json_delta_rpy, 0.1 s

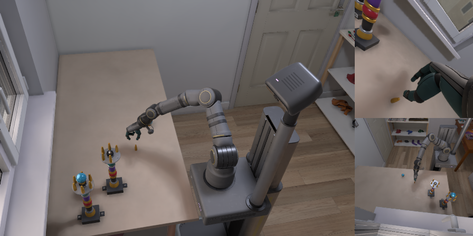R 419 -354 119, 0 0 -100, 98 -20 0, 16, tips 13 19 104, 13 60 105, 5 36 62. Base. Camera 498 839 1453, -18 -69 -70, -98 20 5

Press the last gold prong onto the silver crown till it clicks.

{"arm": {"position": {"x": -3.2, "y": -2.1, "z": -10.4}}}
